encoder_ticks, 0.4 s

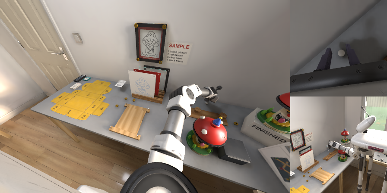R joints 1 96 127 51 82 25 -30, 1000 -320 828, 60 -35 -72, -51 -86 -1, 38. Torso joints 619. Base. Head 18 43. Camera 249 26 1416, 70 23 -68, 31 -95 0
2057,3142,3495,2630,2986,2331,1712,38,619,0,0,2048,2252,2533

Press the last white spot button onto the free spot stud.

2084,3082,3493,2559,2986,2316,1738,38,619,0,0,2048,2252,2533
